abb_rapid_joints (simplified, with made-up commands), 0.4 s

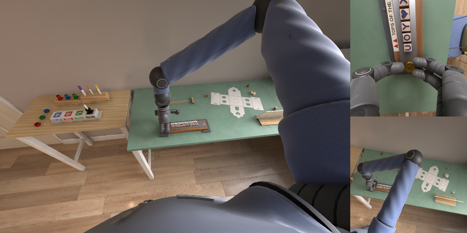R joints 102 19 -120 120 -62 -2 17, 585 -15 829, -1 0 -100, -99 16 1, 18, tips 0 -22 158, 15 18 160, -15 20 160. Torso joints 692. Base. Camera 132 -14 1501, 62 -8 -78, -14 -99 0
MoveAbsJ [102.2,18.9,-120.2,119.9,-62.0,-2.2,16.6], v10, fine, tool0;
g_MoveTo 18.2;
Set_thumb [0.0,-21.7,157.8];
Set_index [15.2,18.2,159.6];
Set_middle [-15.2,19.8,160.1];
Set_torso [691.6];
Set_base [0.0,0.0,0.0];

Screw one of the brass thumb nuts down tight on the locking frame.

MoveAbsJ [104.5,17.6,-123.2,120.0,-58.5,-1.4,-26.2], v30, fine, tool0;
g_MoveTo 16.1;
Set_thumb [0.0,-21.2,158.9];
Set_index [15.2,16.6,160.1];
Set_middle [-15.2,16.8,160.1];
Set_base [0.0,-0.1,0.0];
